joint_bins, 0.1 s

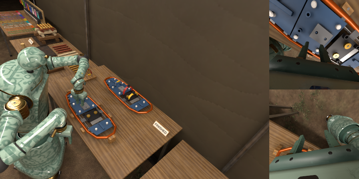R joints 103 89 -71 134 -124 129 97, 358 -372 952, 0 0 -100, -99 13 0, 66. L joints 112 11 -91 109 131 -107 7, 410 -15 906, 0 0 -100, 83 -56 0, 35. Torso joints 204. Base. Camera 572 -970 1829, 19 76 -62, 98 -15 12

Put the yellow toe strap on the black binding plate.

128 128 128 128 128 128 128 153 128 144 129 140 129 126 121 80 128 128 128 128
